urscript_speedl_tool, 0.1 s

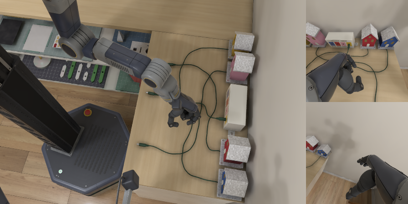R 3 639 -51, 0 100 0, 94 0 -33, 96, tips 15 -12 123, 21 106 124, 4 106 125, -13 107 122, -28 104 102. L 74 893 285, -14 86 -50, -93 -28 -22, 17, tips 17 -24 106, 17 -69 108, 6 -43 74, -10 -41 65, -22 -39 60. Base. Camera 971, -2 92 39, 100 3 0

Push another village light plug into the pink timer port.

speedl(in_tool([0.000, 0.000, 0.000, 0.00, 0.00, 0.00]), a=5) # right
rq_move(0) # right
set_thumb([0.000, 0.000, 0.000]) # right
set_index([0.000, 0.000, 0.000]) # right
set_middle([0.000, 0.000, 0.000]) # right
set_ring([0.000, 0.000, 0.000]) # right
set_little([0.000, 0.000, 0.000]) # right
speedl(in_tool([0.013, 0.144, 0.069, -0.49, -0.40, 1.52]), a=5) # left
rq_move(209) # left
set_thumb([0.000, 0.000, 0.000]) # left
set_index([0.000, 0.000, 0.000]) # left
set_middle([0.000, 0.000, 0.000]) # left
set_ring([0.000, 0.000, 0.000]) # left
set_little([0.000, 0.000, 0.000]) # left
set_base([0.000, 0.000, 0.00])
